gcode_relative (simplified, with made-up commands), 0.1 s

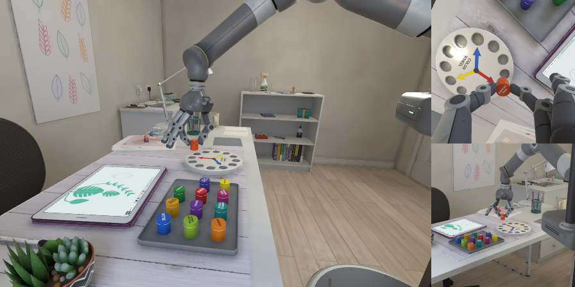R 748 118 106, 3 5 -100, 52 85 5, 24, tips 0 -25 176, 30 102 174, 0 23 178, -30 102 174. Base. Camera 323 730 323, 46 -84 -30, -87 -49 3

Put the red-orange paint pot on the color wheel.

G91 G1 X8.3 Y-17.0 Z-2.6 A0.0 B0.0 C0.0 S8.7
M100 (index) 0.0 -1.6 0.3
M100 (ring) 0.0 -1.6 0.3
